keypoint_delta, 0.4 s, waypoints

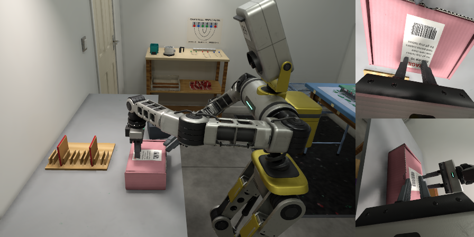R -19 592 930, -65 27 -71, -31 -95 -8, 20. L -137 606 904, -1 100 0, 3 0 -100, 34. Base. Camera 698, 2 45 89, 100 -4 0

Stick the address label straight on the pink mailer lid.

R505450507522583561498577531 L534490500502500495502500505 B500500500
